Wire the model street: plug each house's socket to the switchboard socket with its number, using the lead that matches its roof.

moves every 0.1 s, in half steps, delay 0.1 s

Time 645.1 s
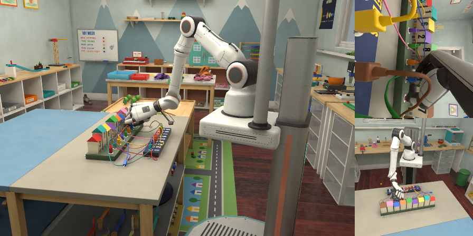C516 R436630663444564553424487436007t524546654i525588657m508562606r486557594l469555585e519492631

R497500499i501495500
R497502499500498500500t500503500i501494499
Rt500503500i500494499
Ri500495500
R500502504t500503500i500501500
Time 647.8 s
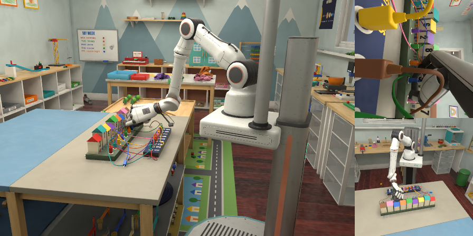C516 R436632662443564552426487434000t521553653i526580656m509564589r486561580l469559573e519495632

hold
R501510502
R501502502
R501500502
hold
hold
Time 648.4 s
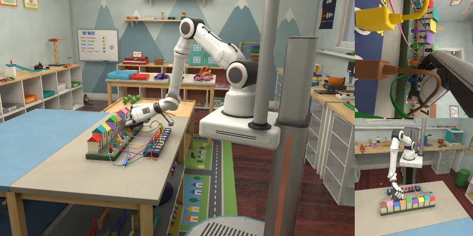C516 R436632662443564552426487435000t522553653i527580656m509564589r486561580l469559573e519494632

hold
R499500503
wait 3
R501500502
R501498502
hold
hold
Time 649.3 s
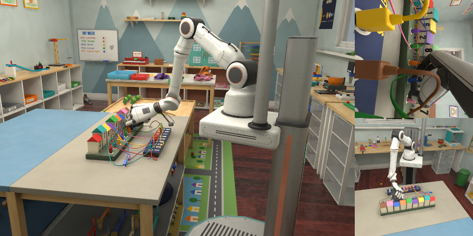C516 R436631662443564552425487435000t523553654i527580656m509564589r486561580l469559573e519494632

R501496502
hold
Ri506472481
hold
hold
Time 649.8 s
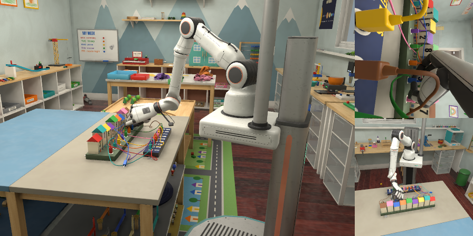C516 R436631662443564552425487435000t523553654i526580656m509564589r486561580l469559573e519494632

hold
R499502503
R499504503499498498500t505522488i505479486m500500503r500500502l501499502
R501506502t503507496i502494495m500498510r500499505l501498505
R501504502500500500500t502495501i499506500m500498508r500497512l501498507
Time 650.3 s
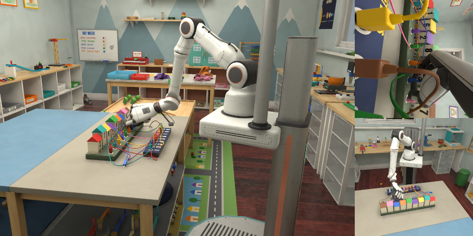C516 R436631662443564552426487434000t523552653i526581656m509562595r486560584l470558576e519494632

R501502502t502492501i499508500m500499512l500498505
R500496500t501492502i498509501
R503474497t500495501i499507501m500500507r500500503l500500502
R506448489499502498500t500499500i500502500r500500502l501500502
R508424468496506495500i500499500l500500502
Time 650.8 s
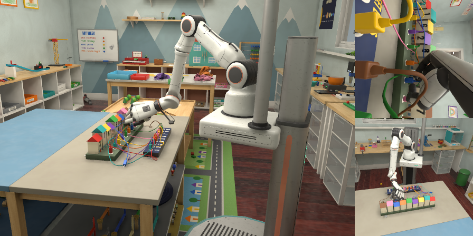C516 R437625661443564552425488435010t524544655i525590657m509562605r486558593l469557581e521488629

R507410447491510491500i500498500l500500502
R508414424485516485500i500498500l500500502
R510430408480522480500
R511448397478524479500l501499501
R512460390477524482500l501499501
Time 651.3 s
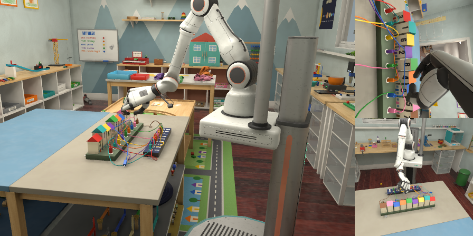C516 R440605639461577550414490449009t525545655i525588657m509562605r486557594l469556584e533465604

R512476390477524482500
R511484386477522482500
R509492387476522485500
R510502390475522487500
R510510395475520489500
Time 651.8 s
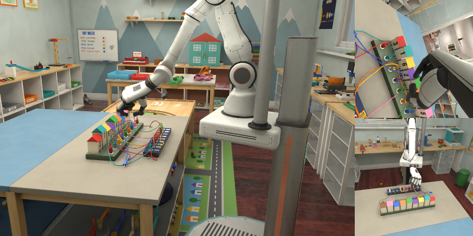C516 R445602608484591538404495471009t525545655i525588657m509562605r486557594l470555584e542458586

R511518401476518491500
R509526402474518492500
R510536399473520492500
R509546402473520492500
R509558406471520493500
